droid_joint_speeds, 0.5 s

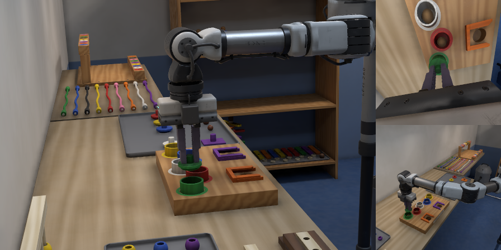R joints -70 97 92 66 83 92 94, 749 388 103, 0 0 -100, -100 0 0, 14. Torso joints 670. Base. Camera 920 1574 481, -14 -96 -25, -99 15 -5

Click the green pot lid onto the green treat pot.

[0.01, -0.03, 0.02, -0.05, 0.02, -0.02, 0.04, 0.93, 0.000, 0.000, 0.000, 0.000]
